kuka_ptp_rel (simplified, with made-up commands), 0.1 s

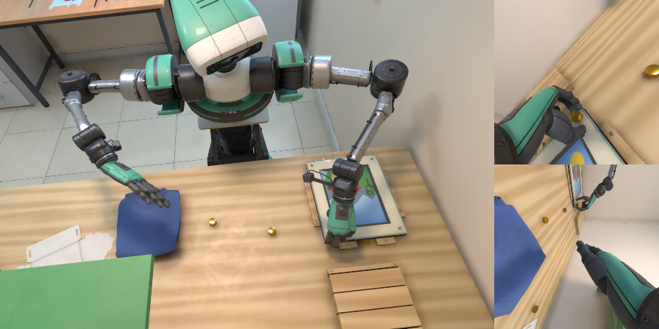R joints 109 103 -80 133 -75 41 110, 496 -293 189, 76 -12 -64, 17 99 2, 29, tips 55 104 74, 26 142 99, 5 153 102, -18 145 97, -40 123 85. L joints 124 71 -115 112 72 -49 35, 568 264 35, -1 1 -100, -97 24 1, 30, tips 14 -25 124, 24 -70 125, 6 -69 126, -10 -40 66, -22 -39 60. Torso joints 136. Base. Camera 897 37 922, -57 0 -82, 9 99 -6

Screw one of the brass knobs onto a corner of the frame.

R: PTP_REL {A1 0.01, A2 0.15, A3 -0.06, A4 0.04, A5 0.13, A6 -0.05, A7 -0.18}
R: GRIP(28.8)
L: PTP_REL {A1 -0.80, A2 -2.77, A3 0.90, A4 0.72, A5 -4.31, A6 -7.57, A7 14.18}
L: GRIP(26.8)
